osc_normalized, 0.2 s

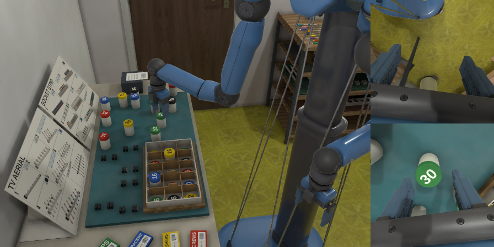R 255 -558 105, 1 1 -100, -11 99 1, 62. L 169 210 117, 0 0 -100, 5 100 0, 94. Base. Camera 885 564 1042, -44 -65 -62, -81 58 -3

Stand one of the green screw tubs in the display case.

[-0.019, -0.034, -0.001, 0.001, 0.001, -0.047, -0.31, 0.000, 0.000, 0.000, 0.000, 0.000, 0.000, -1.00, 0.000, 0.000, 0.000]
